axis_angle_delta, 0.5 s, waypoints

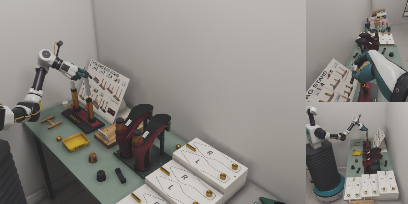R 621 -349 348, 59 -49 -64, -64 -77 0, 14, tips 15 30 124, 24 59 125, 7 60 125, -10 43 56, -22 42 51. Base. Camera -808 -903 1076, 85 10 -52, 12 -99 0

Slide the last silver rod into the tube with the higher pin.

position: 0.0 0.0 -1.0; rotation: -0.03 -0.73 0.69 0.1; gripper: 0.0; thumb: 0.2 1.6 -0.4; index: -0.1 -0.8 -0.3; middle: 0.0 -0.7 -0.3; ring: 0.0 0.0 0.0; little: 0.1 0.0 0.1
base: 0.0 0.0 0.0
